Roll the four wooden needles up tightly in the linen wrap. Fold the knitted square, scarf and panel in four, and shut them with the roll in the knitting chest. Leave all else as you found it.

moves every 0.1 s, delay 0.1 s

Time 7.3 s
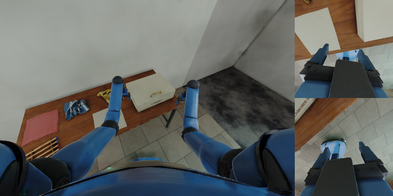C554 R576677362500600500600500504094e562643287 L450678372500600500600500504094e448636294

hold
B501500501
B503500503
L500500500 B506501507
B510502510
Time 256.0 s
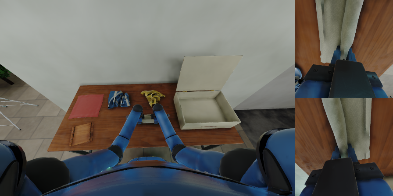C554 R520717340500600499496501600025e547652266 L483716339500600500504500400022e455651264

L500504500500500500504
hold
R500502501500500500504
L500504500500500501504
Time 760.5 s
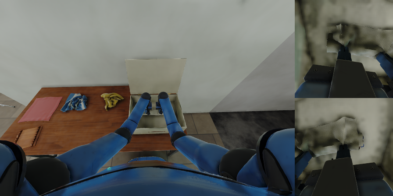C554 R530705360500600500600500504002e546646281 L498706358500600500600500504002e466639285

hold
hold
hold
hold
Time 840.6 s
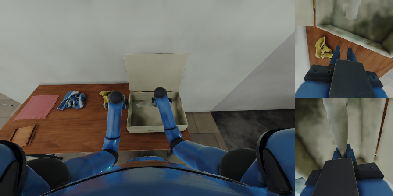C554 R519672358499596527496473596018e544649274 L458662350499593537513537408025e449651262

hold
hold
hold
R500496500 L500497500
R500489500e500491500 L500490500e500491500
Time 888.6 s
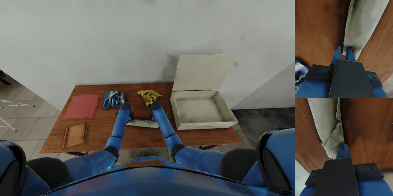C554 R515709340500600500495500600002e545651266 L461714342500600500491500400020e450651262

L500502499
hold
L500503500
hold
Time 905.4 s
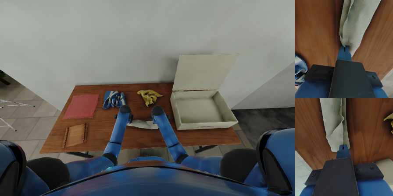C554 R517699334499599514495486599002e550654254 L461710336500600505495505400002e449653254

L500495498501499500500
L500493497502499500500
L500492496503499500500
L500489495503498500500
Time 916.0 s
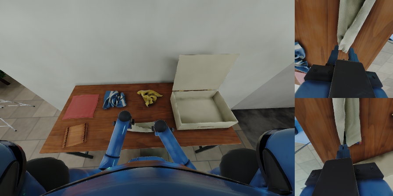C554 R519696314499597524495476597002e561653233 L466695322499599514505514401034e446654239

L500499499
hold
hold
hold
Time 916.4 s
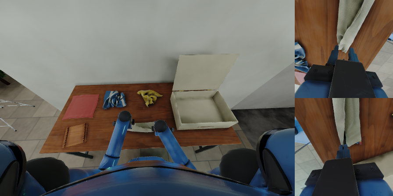C554 R519696314499597524495476597002e561653233 L466695322499599514505514401034e446654238

hold
hold
hold
hold
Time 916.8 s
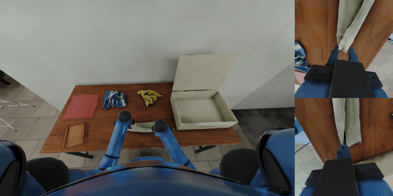C554 R519696314499597524495476597002e561653233 L466695322499599514505514401034e446654238

hold
hold
hold
hold
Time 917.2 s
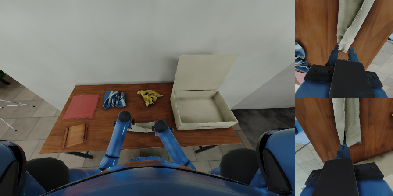C554 R519696314499597524495476597002e561653233 L466695322499599514505514401034e446654238

hold
hold
hold
hold
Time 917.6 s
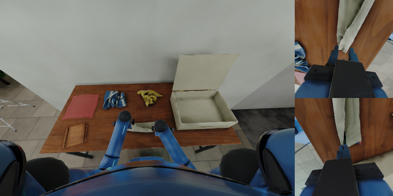C554 R519696314499597524495476597002e561653233 L466695322499599514505514401034e446654238

hold
hold
hold
hold
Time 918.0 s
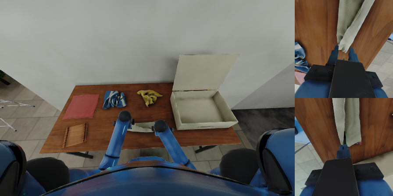C554 R519696314499597524495476597002e561653233 L466695322499599514505514401034e446654238

hold
hold
L501500500
L503501501499502500500
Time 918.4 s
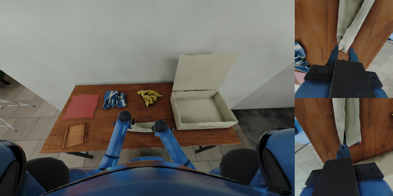C554 R519696314499597524495476597002e561653233 L466695322499599514505514401034e446654238

L505502502499505500500
L508503502498509501500
L510505502497512501500
L510507502496512501500
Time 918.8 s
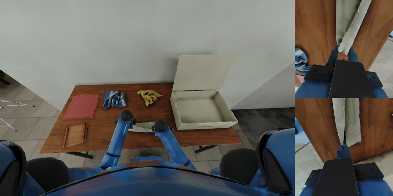C554 R519696314499597524495476597002e561653233 L469697323500599511492511401034e447654241

L510508502496511501500
L507511502498508501500
L503514501
L501513500
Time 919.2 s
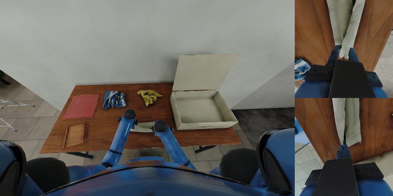C554 R519696314499597524495476597002e561653233 L472702324499600507481507402034e448654244

L500512499
L500509500
L500507500
hold
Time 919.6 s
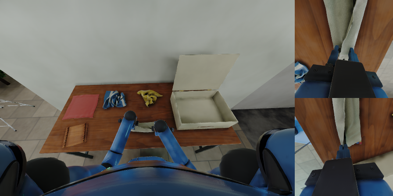C554 R519696314499597524495476597002e561653233 L472706324499600507481507402034e448654244

hold
L500500500500500500494
hold
hold
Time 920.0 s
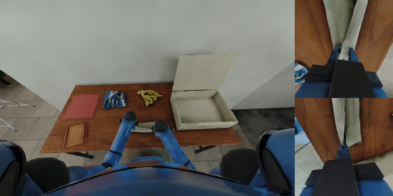C554 R519696314499597524495476597002e561653233 L472706324499600507481507402034e448654244

hold
hold
hold
hold
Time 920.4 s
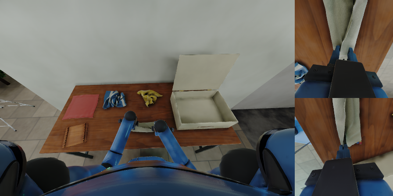C554 R519696314499597524495476597002e561653233 L472706324499600507481507402028e448654243

hold
hold
hold
hold
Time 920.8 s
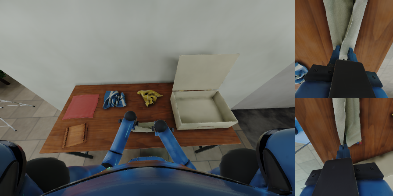C554 R519696314499597524495476597002e561653233 L472706324499600507481507402028e448654244

hold
hold
hold
hold
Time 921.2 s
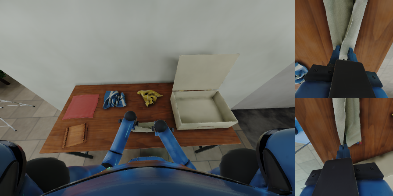C554 R519696314499597524495476597002e561653233 L472706324499600507481507402028e448654244

hold
hold
hold
hold
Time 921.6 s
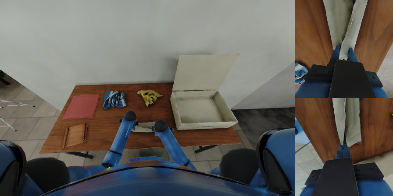C554 R519696314499597524495476597002e561653233 L472706324499600507481507402028e448654244

hold
hold
hold
hold
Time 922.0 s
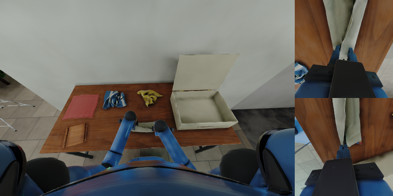C554 R519696314499597524495476597002e561653233 L472706324499600507481507402028e448654244

hold
hold
hold
hold
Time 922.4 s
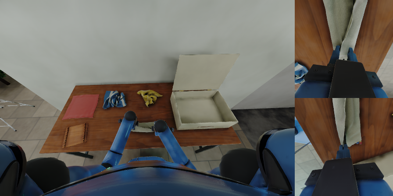C554 R519696314499597524495476597002e561653233 L472706324499600507481507402028e448654244

hold
hold
hold
hold
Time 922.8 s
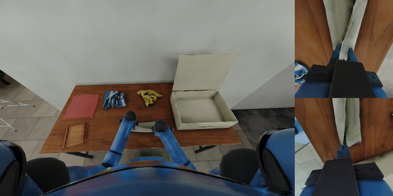C554 R519696314499597524495476597002e561653233 L472706324499600507481507402028e448654244

hold
hold
hold
hold
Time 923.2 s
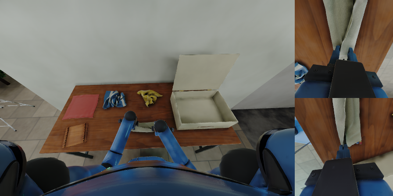C554 R519696314499597524495476597002e561653233 L472706324499600507481507402028e448654244

hold
hold
hold
hold
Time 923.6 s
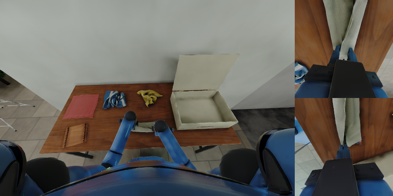C554 R519696314499597524495476597002e561653233 L472706324499600507481507402028e448654244

hold
hold
hold
hold
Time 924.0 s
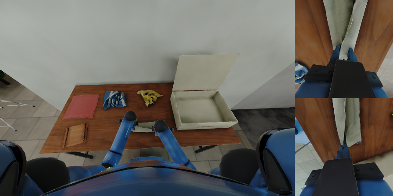C554 R519696314499597524495476597002e561653233 L472706324499600507481507402028e448654244

hold
hold
hold
hold
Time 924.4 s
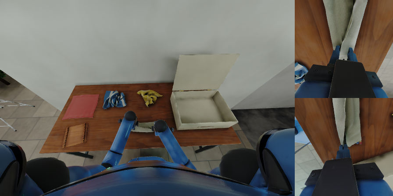C554 R519696314499597524495476597002e561653233 L472706324499600507481507402028e448654244

hold
hold
hold
L500499500500500500490
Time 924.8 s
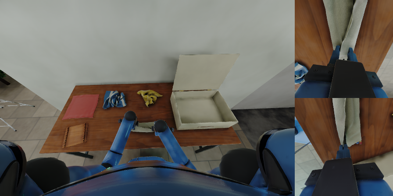C554 R519696314499597524495476597002e561653233 L472706324499600507481507402028e448654244

L500499499500500500490
L501500499500500500490
hold
L500500499500500500491
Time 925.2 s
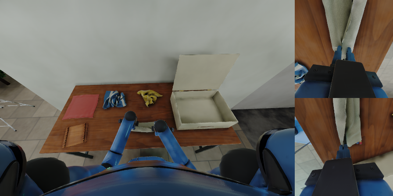C554 R519696314499597524495476597002e561653233 L472706323499600507481507402018e448654243

L500500498500500500491
L500500498500500500495
hold
hold
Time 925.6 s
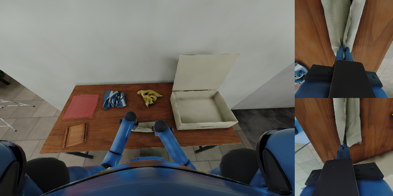C554 R519696314499597524495476597002e561653233 L472706323499600507481507402009e448654243

hold
hold
hold
hold
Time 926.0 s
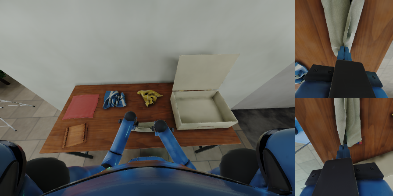C554 R519696314499597524495476597002e561653233 L472706323499600507481507402003e448654243

L500500500500500500490
hold
hold
hold
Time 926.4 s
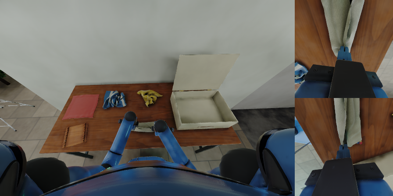C554 R519696314499597524495476597002e561653233 L472706323499600507481507402003e448654243

hold
hold
hold
hold
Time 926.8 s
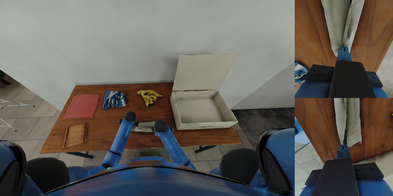C554 R519696314499597524495476597002e561653233 L472706323499600507481507402003e448654243

hold
R500500499501500500500 L500498499501499499500
R500501497502500500500 L500497497502499499500
R500502495502500500500 L500496494503498500500
R501503493503500500500 L500494493504497500500
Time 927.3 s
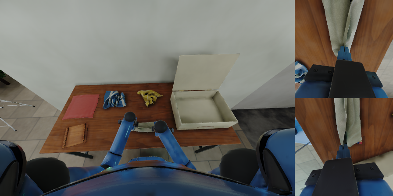C554 R519697313499597526495474597002e562653231 L472706322500600509482509402003e447654240

R501503492503500500500 L500492492505496500500
R501504492503500501500 L499492491505496500500
R501504492504500501500 L499493490505496500500
R501504491504500500500 L500495490506496499500
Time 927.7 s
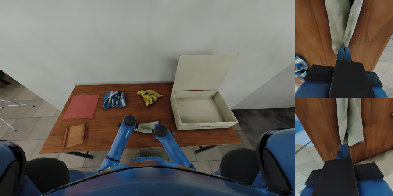C554 R519698310498596529495471595002e565652228 L472703319499599516487515402002e445654235

R501504492504500500500 L500497489507496499500
R501505492504500500500 L500499489507496499500
R501505492504500500500 L500501489507496499500
R501505493504500500500 L499503489507496499500
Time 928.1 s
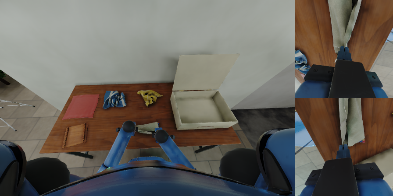C554 R520700306498593536495464593002e572650223 L472701314499596526494526404002e440653224

R501506493504500501500 L500504489507496499500
R501506493504500501500 L500504490507496499500
R501506493504500500500 L500505490507497499500
R501505493504500500500 L500506490507498499500
